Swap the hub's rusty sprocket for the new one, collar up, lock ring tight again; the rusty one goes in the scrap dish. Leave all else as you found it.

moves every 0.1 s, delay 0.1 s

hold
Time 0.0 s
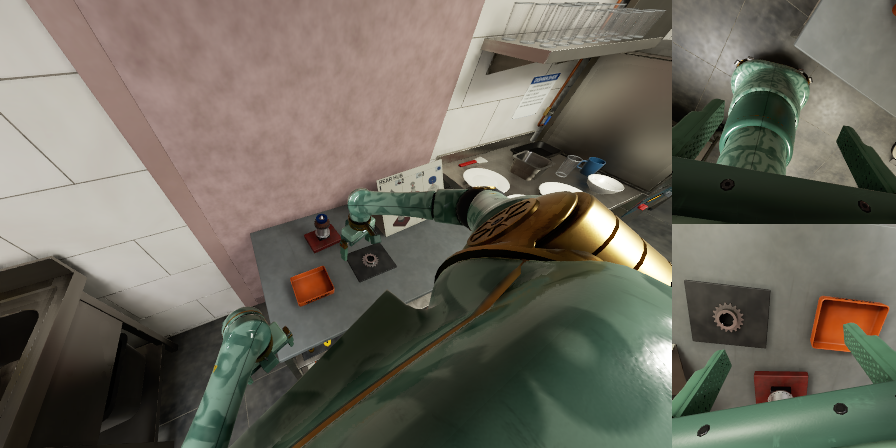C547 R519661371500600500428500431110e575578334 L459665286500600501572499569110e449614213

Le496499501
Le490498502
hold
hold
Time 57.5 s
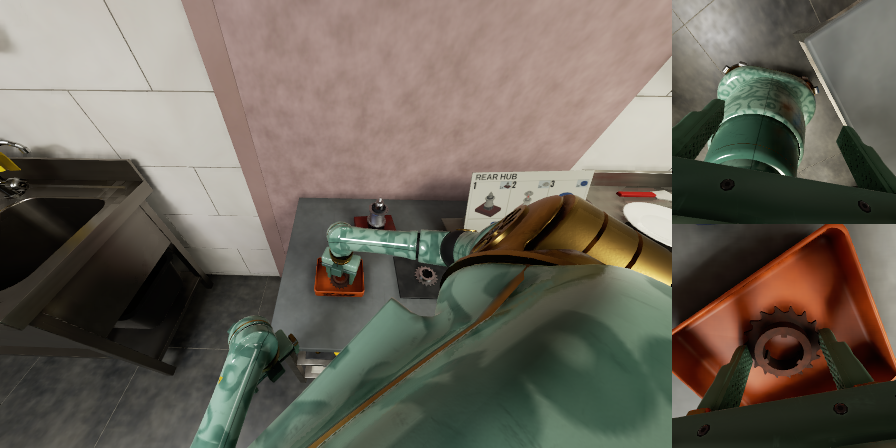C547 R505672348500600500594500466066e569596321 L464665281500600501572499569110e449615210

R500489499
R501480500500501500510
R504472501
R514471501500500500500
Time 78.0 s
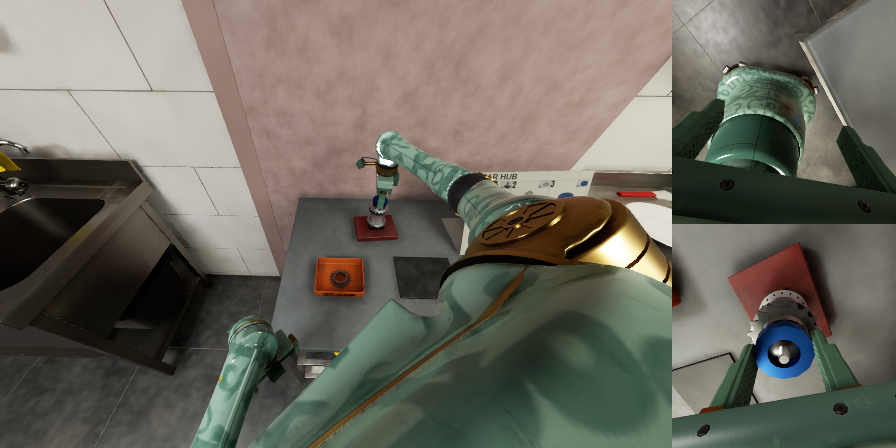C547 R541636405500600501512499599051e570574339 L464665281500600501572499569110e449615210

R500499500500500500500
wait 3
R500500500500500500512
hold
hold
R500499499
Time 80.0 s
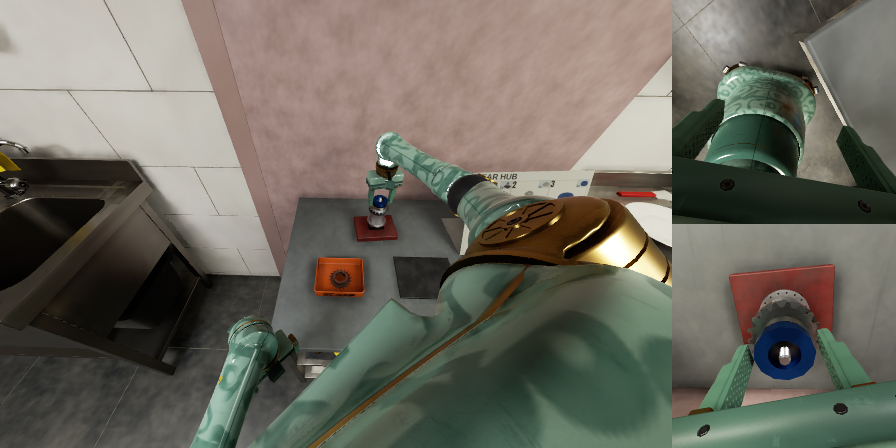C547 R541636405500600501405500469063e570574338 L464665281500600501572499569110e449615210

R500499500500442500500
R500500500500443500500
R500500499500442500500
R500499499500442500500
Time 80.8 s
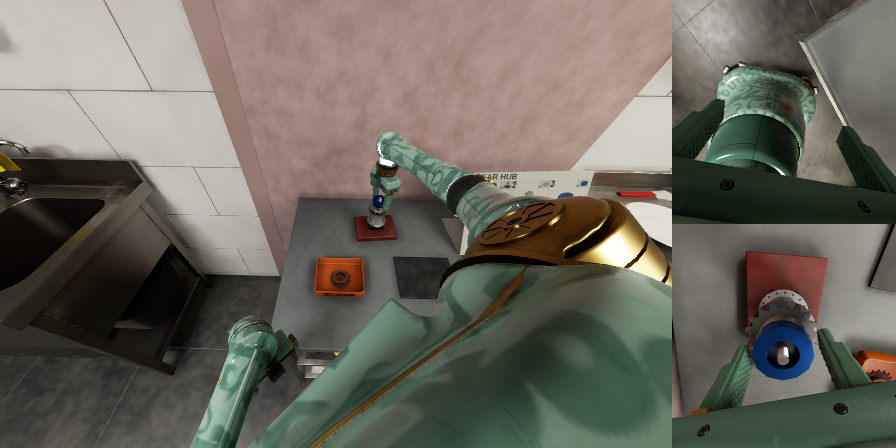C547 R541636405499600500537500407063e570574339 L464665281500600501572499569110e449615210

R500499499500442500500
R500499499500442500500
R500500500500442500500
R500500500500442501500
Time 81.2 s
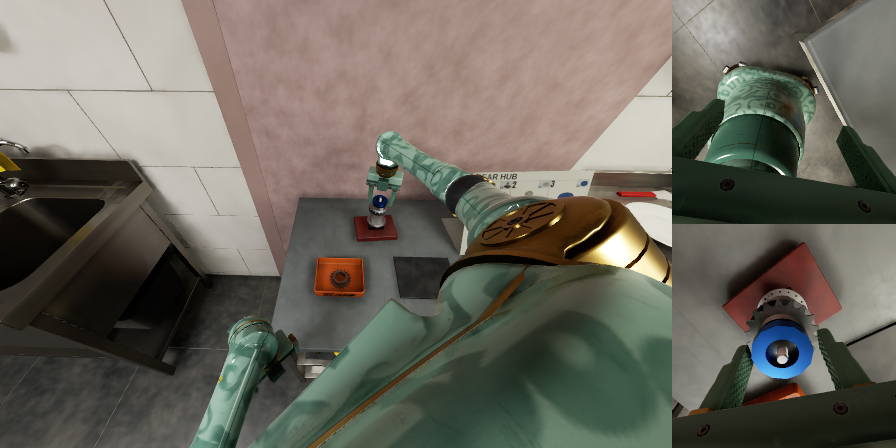C547 R541636405500600499598500480063e569575339 L464665281500600501572499569110e449615210

R500500500500448501500
R500499500500469500500
R500499499500489500500
hold
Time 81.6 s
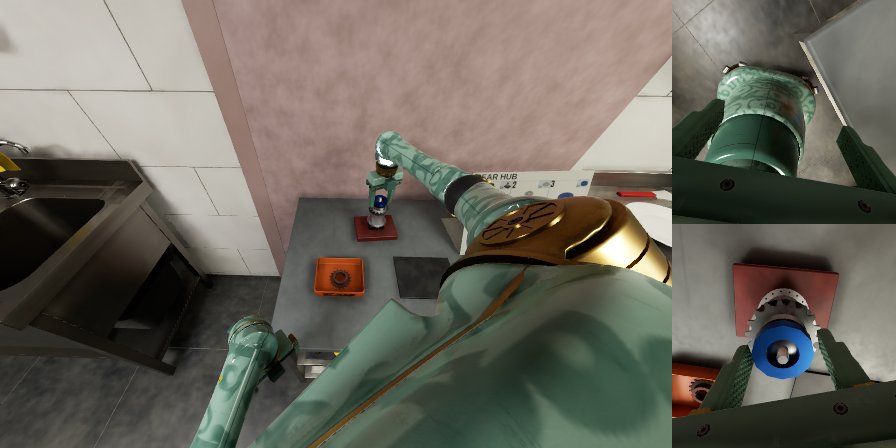C547 R541636405500600499593500538063e569575339 L464665281500600501572499569110e449615210

hold
R500499500501501500460
R500499500500501500460
R500500500500500500460
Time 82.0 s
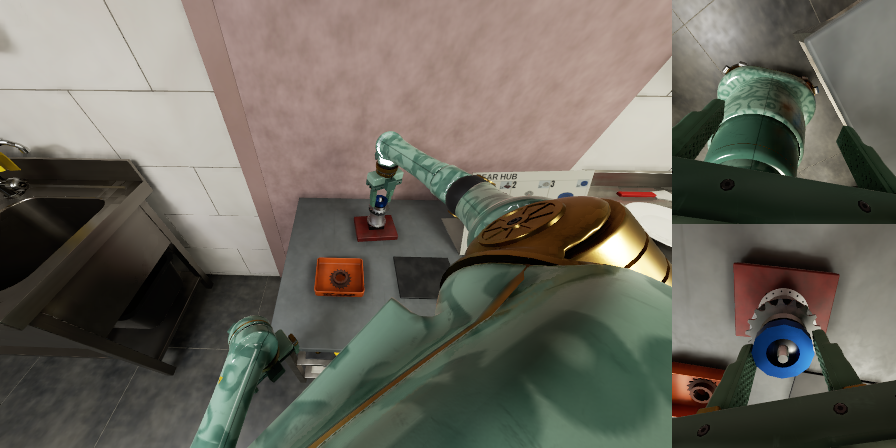C547 R541636405500600500592500539051e570575339 L464665281500600501572499569110e449615210

R500500500500500500490
R500500500500505500490
R500500500500525500490
R501500500500544500500
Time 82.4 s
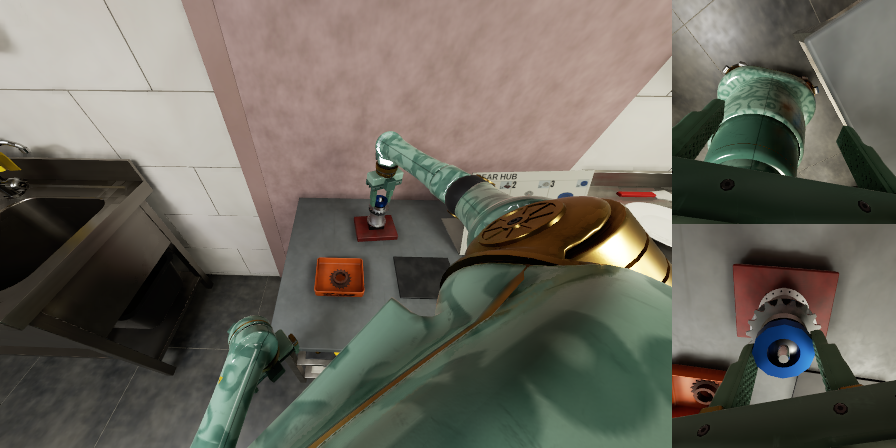C547 R541636405500600499595500532051e569575339 L464665281500600501572499569110e449615210

R501500500500552500500
R500500500500553500500
R500499500500554499500
R501499500500554499500
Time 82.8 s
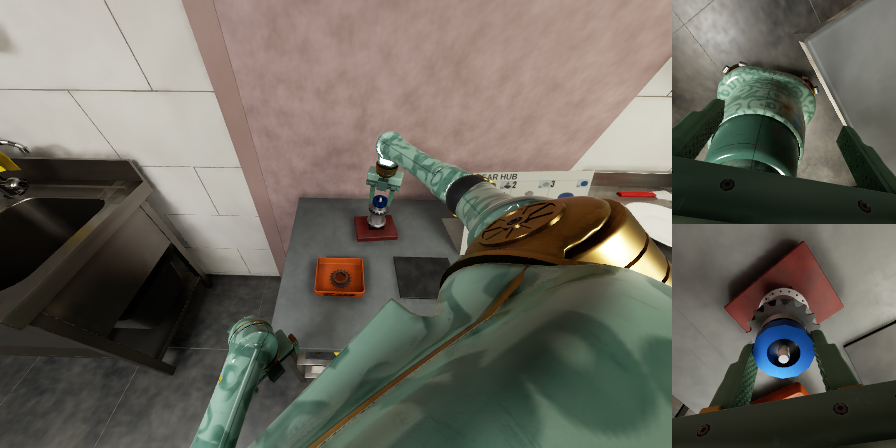C547 R541636405499600500594500466051e570575339 L464665281500600501572499569110e450615210

R501499499500554499500
R501499499500554499500
R501499499500553499500
R502499499500553499500
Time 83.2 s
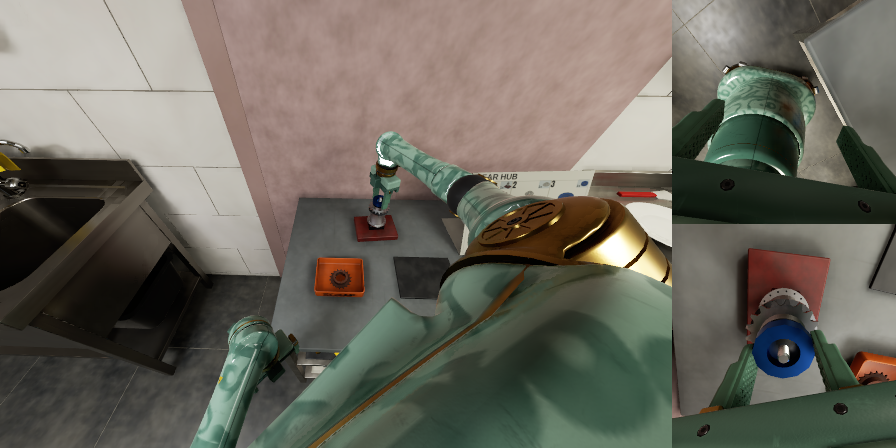C547 R541636405499600500540500408051e570574338 L464665281500600501572499569110e450615209

R502499499500554500500
R501499499500553500500
R501499499500553500500
R501499499500554500500
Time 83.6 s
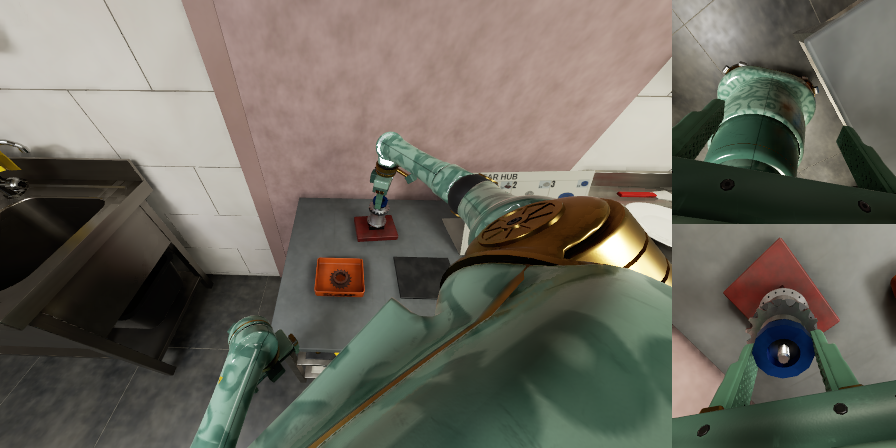C547 R541636405499600501453500411051e571574338 L464665281500600501572499569110e450615209

R500499499500554500500
R500499499500554500500
R500499499500553500500
R500499499500553500500
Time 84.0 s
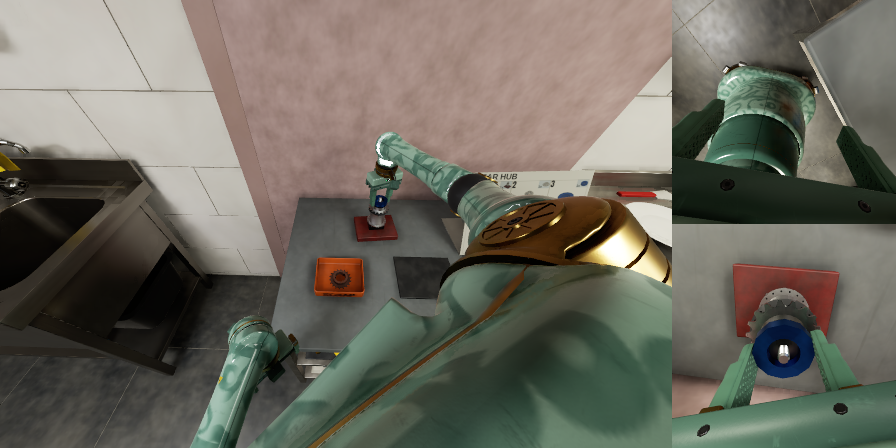C547 R541636405500600501404500473051e570574339 L464665281500600501572499569110e449615209

R500499499500553500500
R500499499500554500500
R500499499500554500500
R499499499500554500500
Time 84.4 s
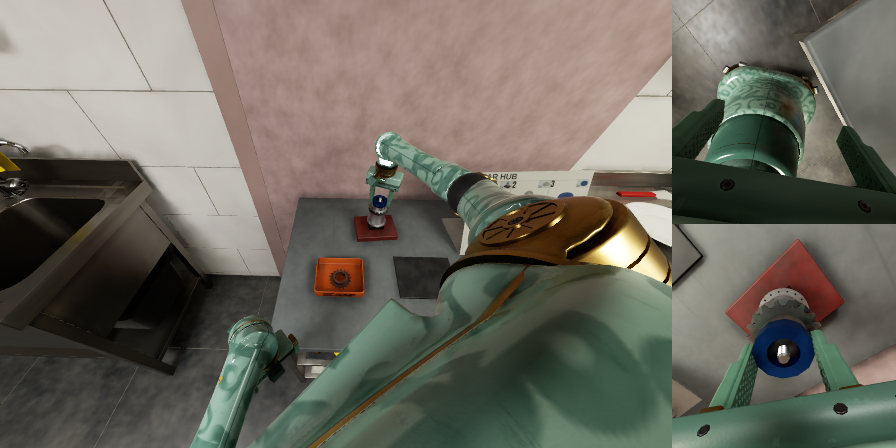C547 R541637405500600501414500551051e570574339 L463665281500600501572499569110e449615210

R499499499500554500500
R499499499500553500500
R499499500500553500500
R499499500500548500500
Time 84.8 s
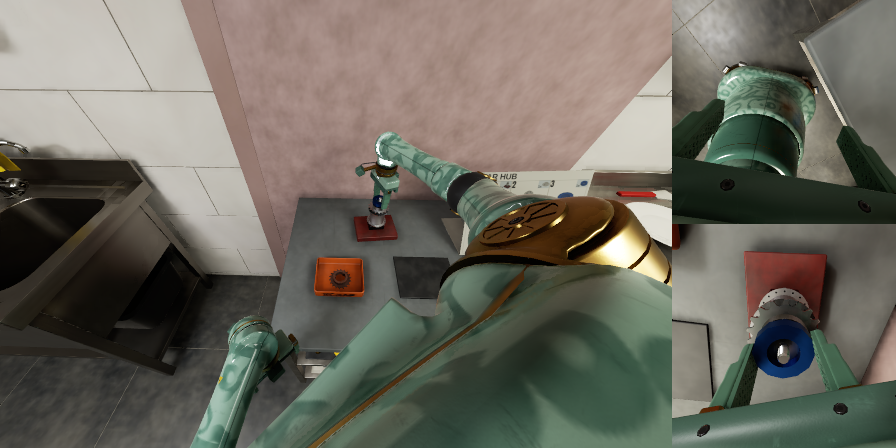C547 R541637405501600500477500597051e570573339 L463665281500600501572499569110e449615210

R499499500500529500500
R499499500500510500500
hold
hold
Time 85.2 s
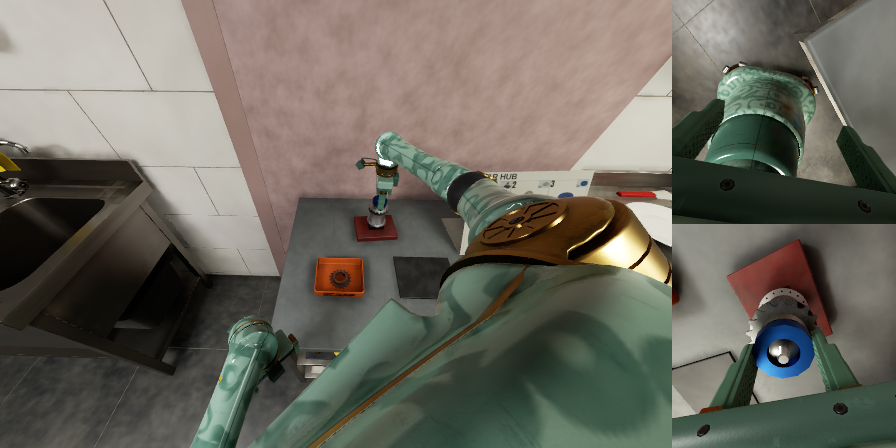C547 R541637405501600500513500599051e570573339 L463665281500600501572499569110e449615210

R499499500500500500512
hold
hold
hold
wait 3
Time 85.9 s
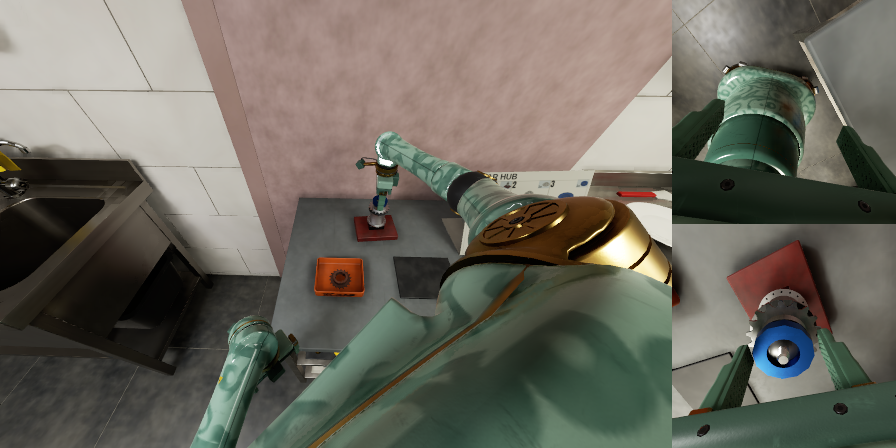C547 R541636405501600500513500599063e570573339 L464665281500600501572499569110e449615210

hold
R500499500500494500500
R499499500500473500500
R499500500500453501500
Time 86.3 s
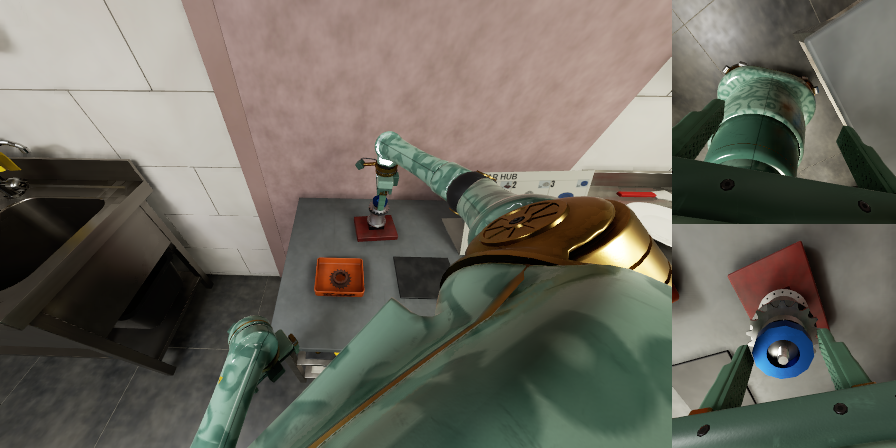C547 R541636405501600500509500600063e570573339 L464665281500600501572499569110e449615210

R500500500499443501500
R501499499500442500500
R500499499500442500500
R500499500500442500500
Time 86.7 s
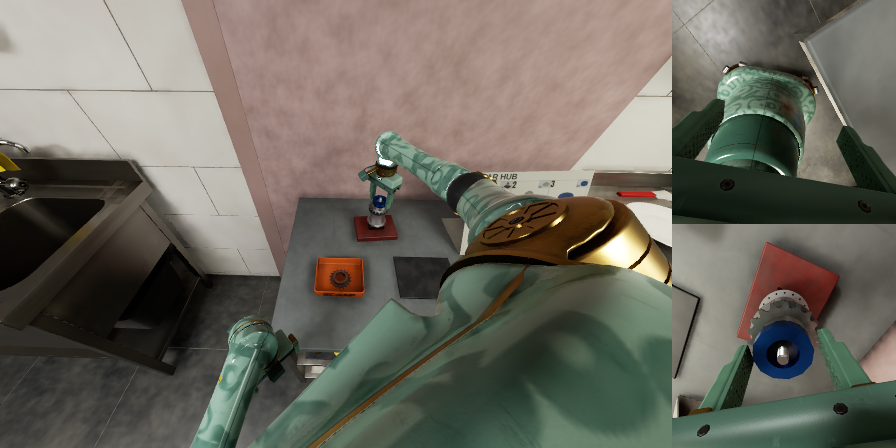C547 R541636405500600500428500570063e570573339 L464665281500600501572499569110e449615210

R500500500500442500500
R500500500500442500500
R500499499500442500500
R500499499500442500500
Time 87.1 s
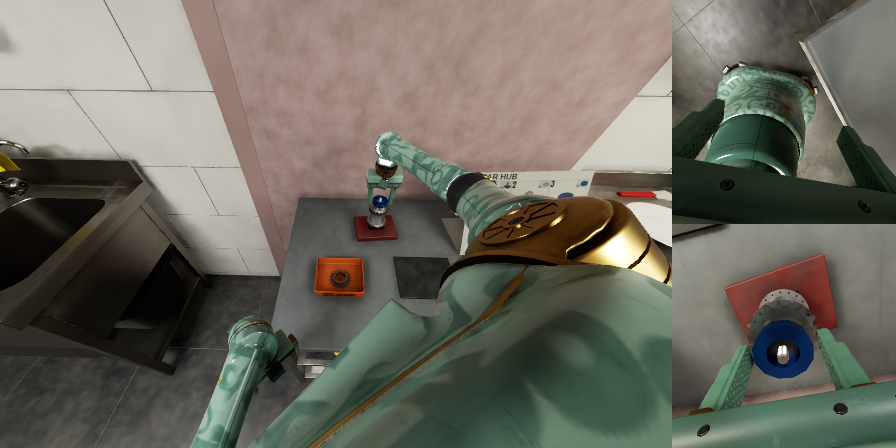C547 R541636405500600500400500491063e570574339 L464665281500600501572499569110e449615210

R501500500500442500500
R500500500499442500500
R500499500500442500500
R500499499500442500500
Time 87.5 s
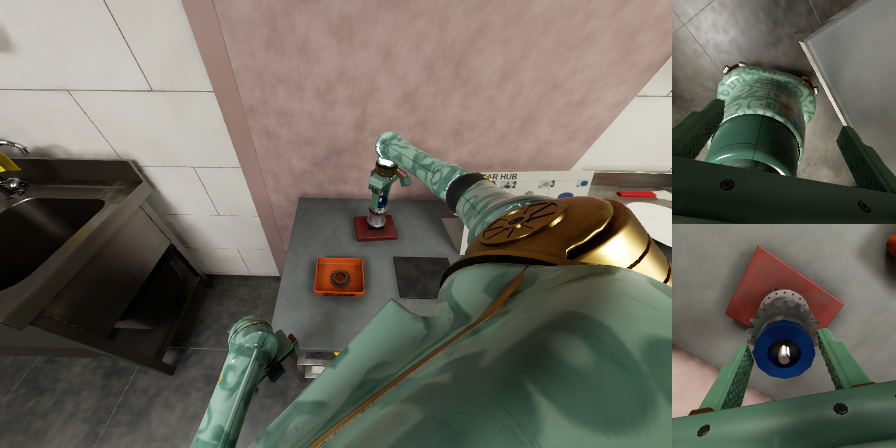C547 R541636405500600500443500418063e570574339 L464665281500600501572499569110e449615210

R500499499500442500500
R500499500500442500500
R500500500500442500500
R500500500500442500500
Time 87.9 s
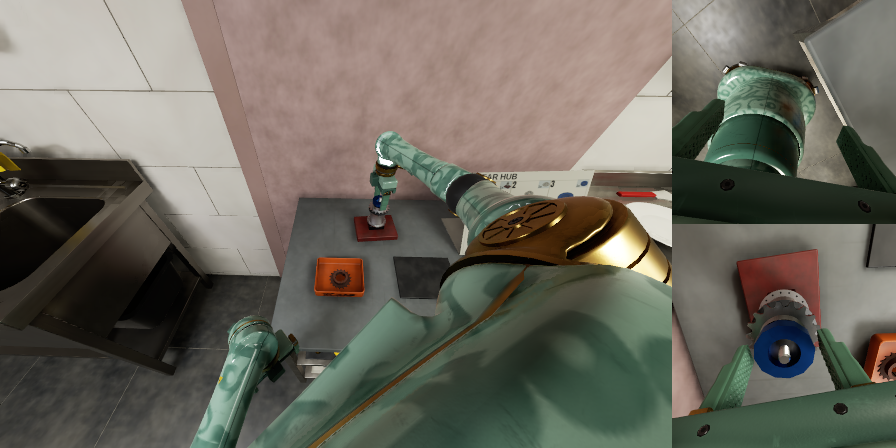C547 R541636405500600500527500404063e570574339 L464665281500600501572499569110e449615210

R500499499500442500500
R500499499500442500500
R500499499500442501500
R500500500500442501500
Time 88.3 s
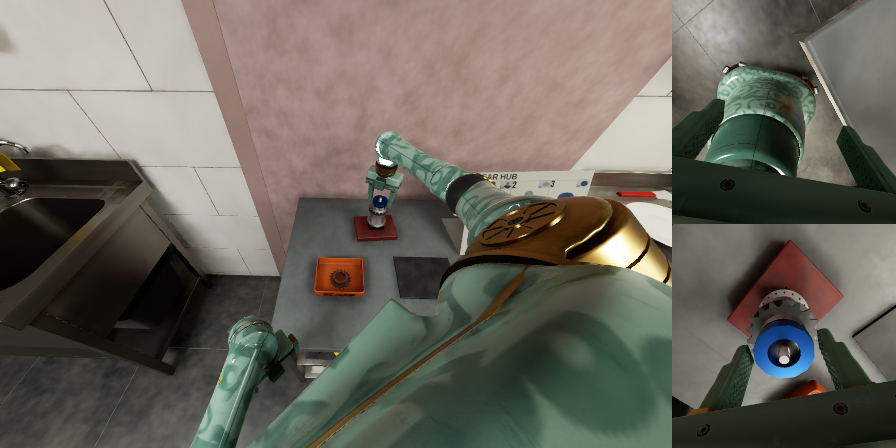C547 R541636405500600500586500449063e569574339 L464665281500600501572499569110e449615210

R500500500500442500500
R500499500500448500500
R500499499500468500500
hold
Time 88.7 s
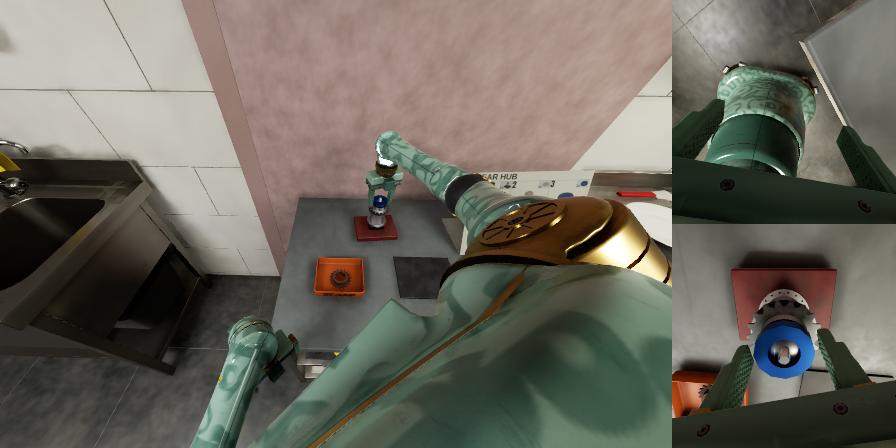C547 R541636405500600500593500536063e569574339 L464665281500600501572499569110e449615210

hold
R500500500500500500460
R500500500500500500460
R499499500500500500460
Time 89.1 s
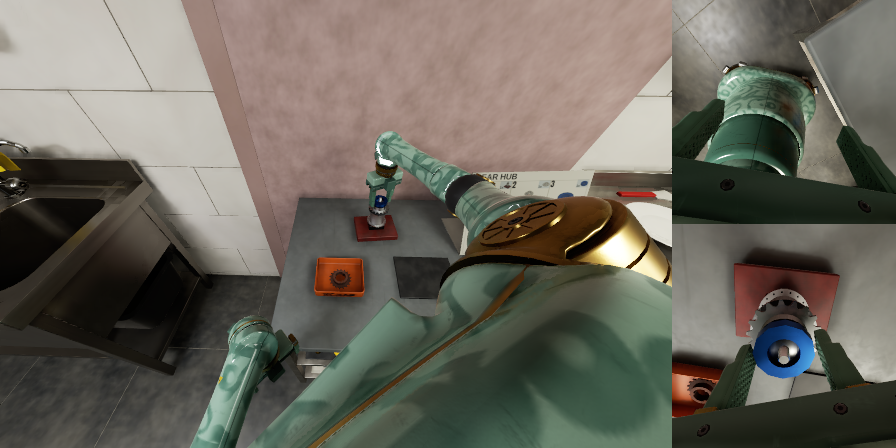C547 R541636405500600500592500539058e569574339 L464665281500600501572499569110e449615210

R499499500500501500490
R499499500500501501490
R500499500500514500490
R500499500500535500500
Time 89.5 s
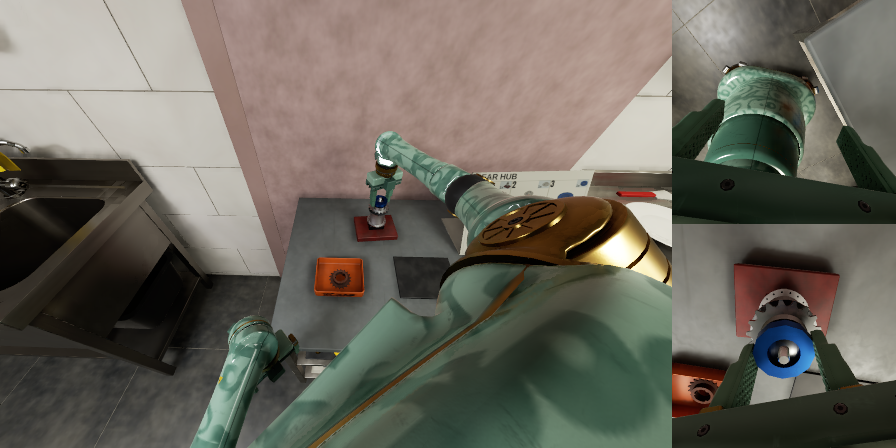C547 R541636405500600500593500536052e569574339 L464665281500600501572499569110e449615210

R500499500501549500500
R500499500501554500500
R500499500500554500500
R500499500500553500500
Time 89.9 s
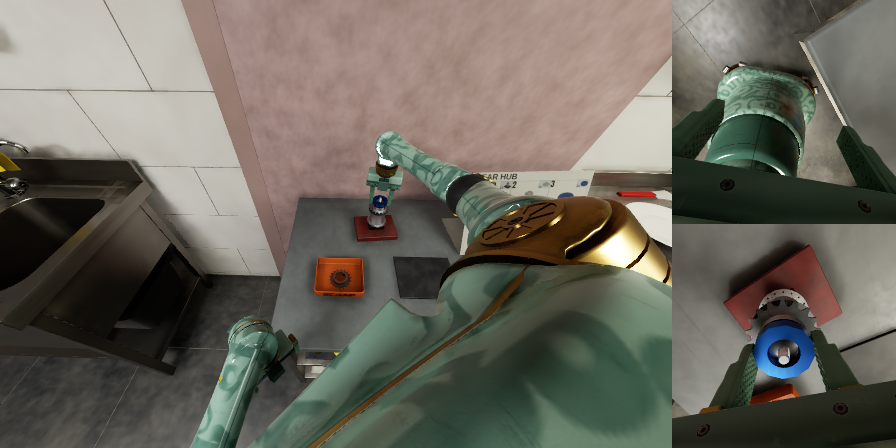C547 R541636405500600500594500466052e570574339 L464665281500600501572499569110e449615210

R500499500500554499500
R500499500500554499500
R500499500500554499500
R500499499500553499500
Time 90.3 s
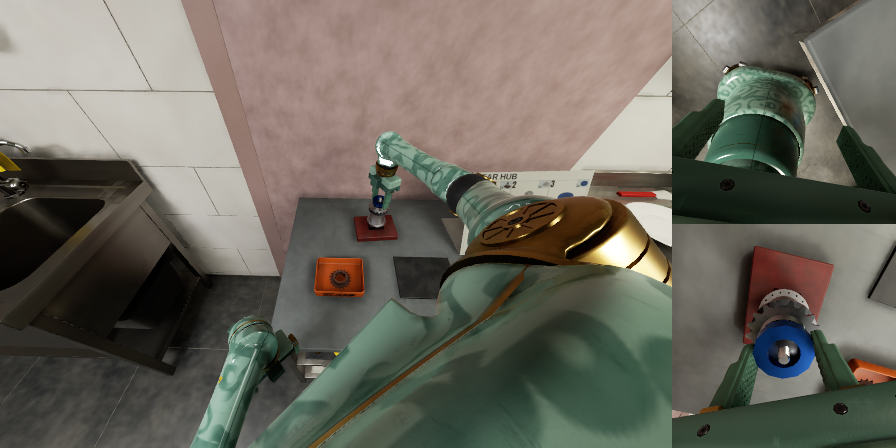C547 R541636405499600500540500409052e570574339 L463665281500600501572499569110e449615210

R500499499500553500500
R500499499500554500500
R500499499500554500500
R500499499500553500500
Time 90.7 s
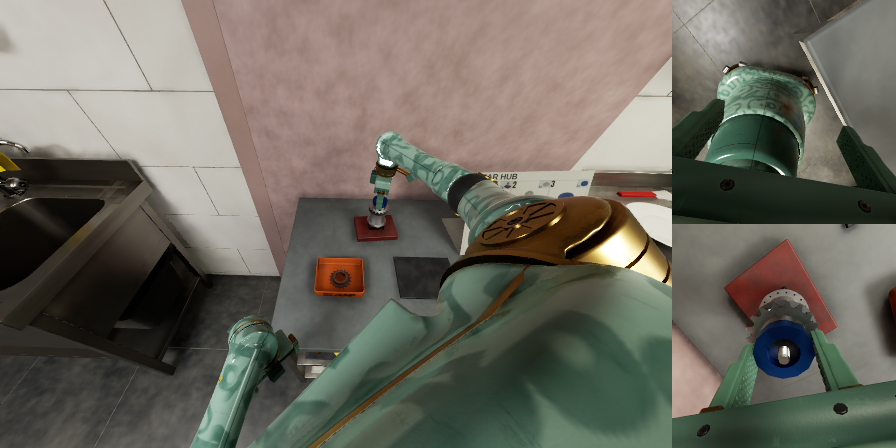C547 R541636405499600500462500408051e570574339 L464665281500600501572499569110e449615210

R500499499500554500500
R500499499500554500500
R500499499500553499500
R500499499500553499500
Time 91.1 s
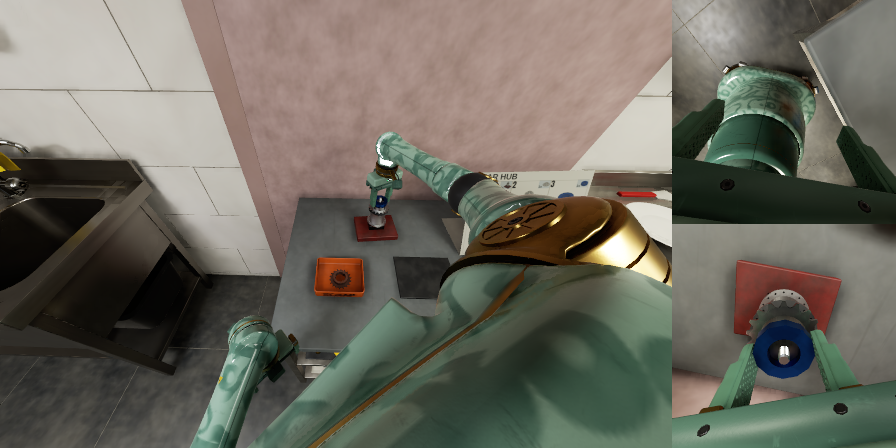C547 R541636405500600501411500454051e570573339 L464665281500600501572499569110e449615210

R500499499500553500500
R500499499500554500500
R500499499500554500500
R500498499500553500500
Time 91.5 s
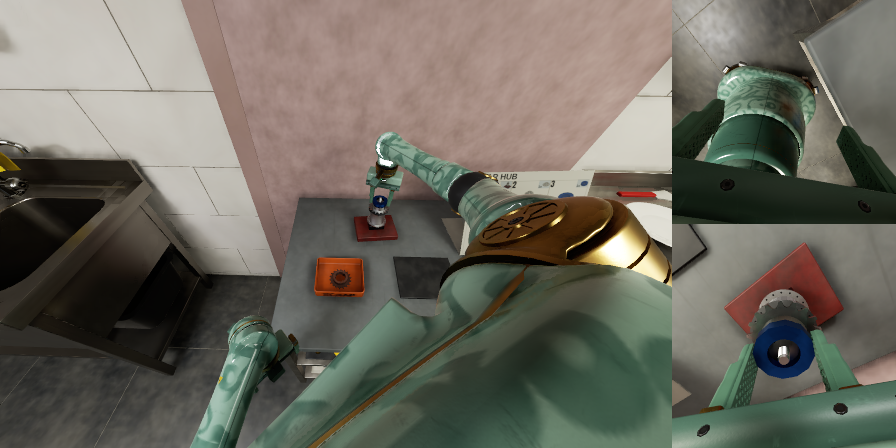C547 R541637405500600501409500542051e570573339 L464665281500600501572499569110e449615210

R500498499500553500500
R500498499500554500500
R500498499500554500500
R500498499500553500500
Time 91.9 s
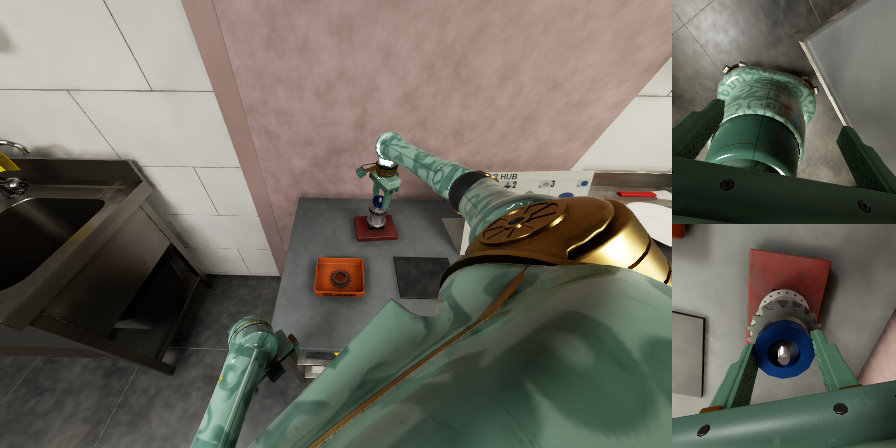C547 R541637405500600500467500594051e571573339 L464665281500600501572499569110e449615209

R500498499500540500500
R500498500500518500500
hold
hold
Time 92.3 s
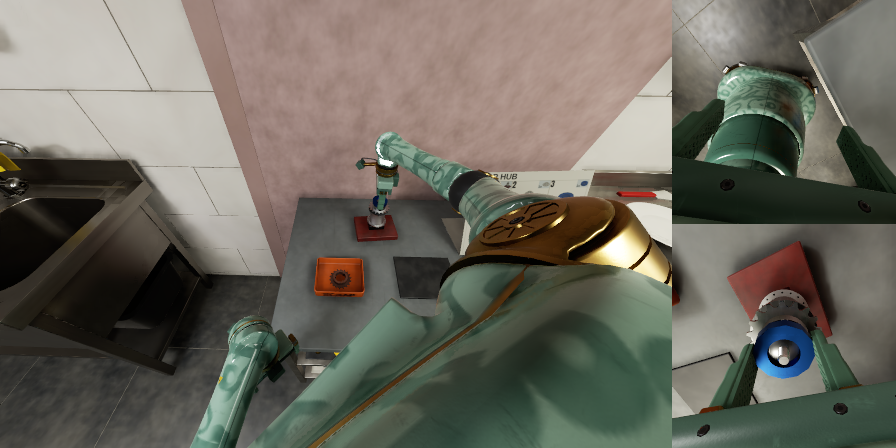C547 R541637405500600500512500599051e571573339 L464665281500600501572499569110e449615210

R500498500500500500512
hold
hold
R500500499500485500500
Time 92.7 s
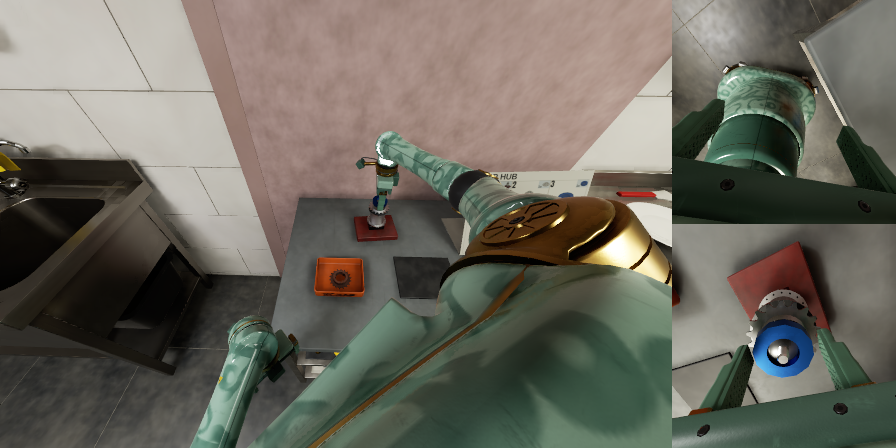C547 R541636405500600500512500599063e571572339 L464665281500600501572499569110e449615210

R500500499500462500500
R500500499500447500500
R500500499499442500500
R500500499499441500500
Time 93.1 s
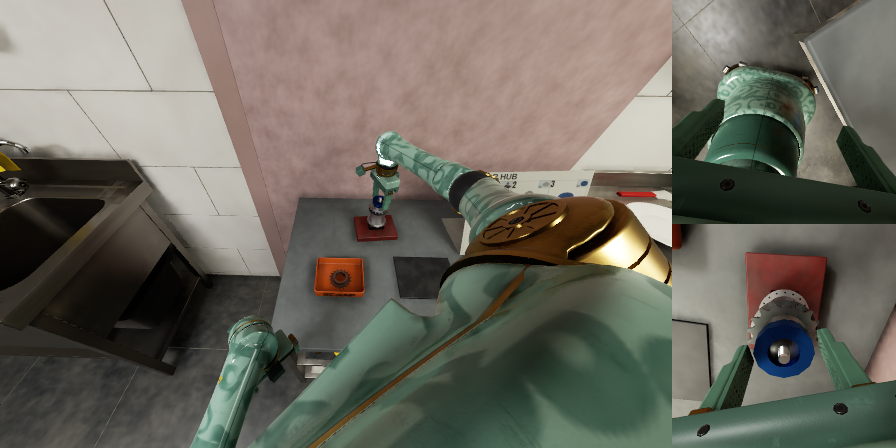C547 R541636405500600500465500594063e571573339 L464665281500600501572499569110e449615210

R500499500500442500500
R500499500500442500500
R500500499500442500500
R500500499500442500500
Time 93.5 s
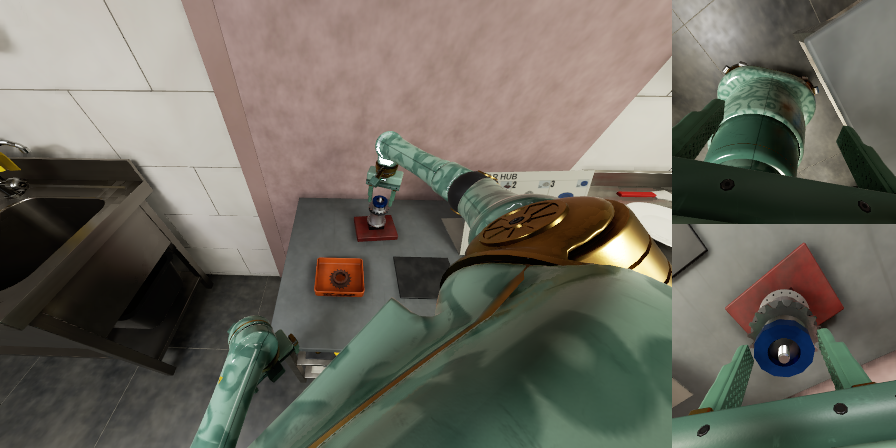C547 R541636405500600500403500523063e570573339 L464665281500600501572499569110e449615210

R500500500500442500500
R500499500500442500500
R500499499500442500500
R500499499500441500500
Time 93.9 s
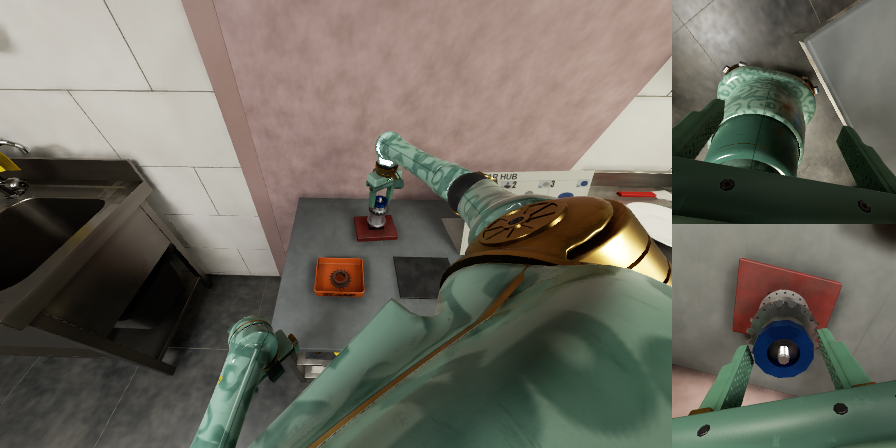C547 R541636405500600500420500440063e570573339 L464665281500600501572499569110e449615210

R500500500500442500500
R500500500500442500500
R500499500500442500500
R500499499500442500500
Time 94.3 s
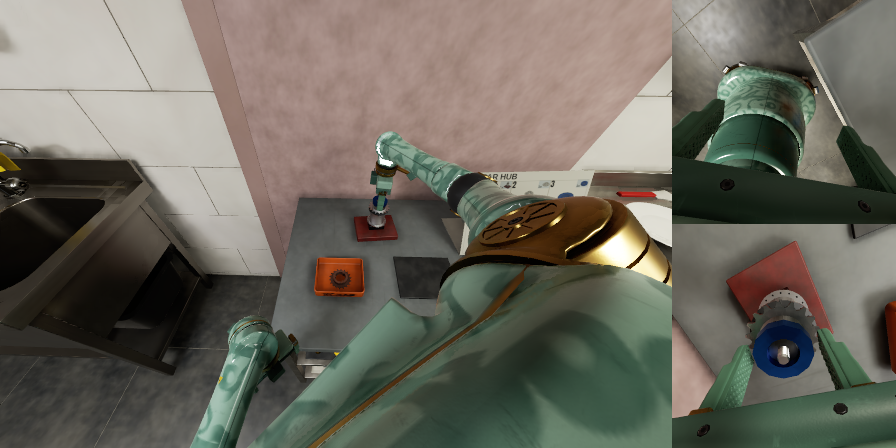C547 R541636405500600500494500400063e570574339 L464665281500600501572499569110e449615210

R500500499500442500500
R500500500500442500500
R500499500500442500500
R501499500500442500500
